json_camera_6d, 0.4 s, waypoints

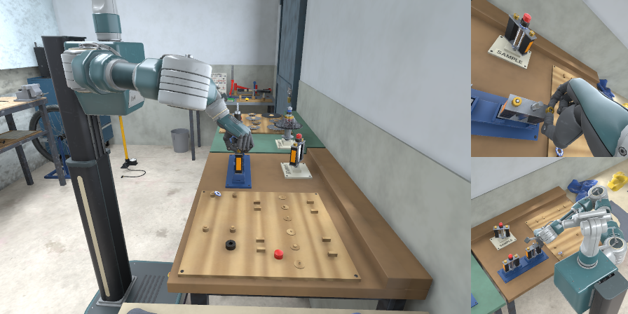R 11 -11 906, -1 92 39, 95 13 -29, 0, tips 17 35 106, 19 58 108, 6 43 69, -10 40 61, -21 40 56. Base. Camera 440, 1 -92 -38
{"arm": {"position": [0.011, -0.011, 0.906], "rotation": [0.313, -0.365, 0.877, 0.950, 0.130, -0.285], "gripper": 0.000, "thumb": [0.017, 0.035, 0.106], "index": [0.019, 0.058, 0.108], "middle": [0.006, 0.043, 0.069], "ring": [-0.010, 0.040, 0.061], "little": [-0.021, 0.040, 0.056]}, "base": [0.000, 0.000, 0.000]}

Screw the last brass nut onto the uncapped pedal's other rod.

{"arm": {"position": [0.009, -0.012, 0.907], "rotation": [0.745, -0.248, 0.619, 0.667, 0.287, -0.688], "gripper": 0.000, "thumb": [0.019, 0.045, 0.101], "index": [0.021, 0.047, 0.102], "middle": [0.007, 0.043, 0.064], "ring": [-0.010, 0.041, 0.057], "little": [-0.021, 0.041, 0.052]}, "base": [0.000, 0.000, 0.000]}
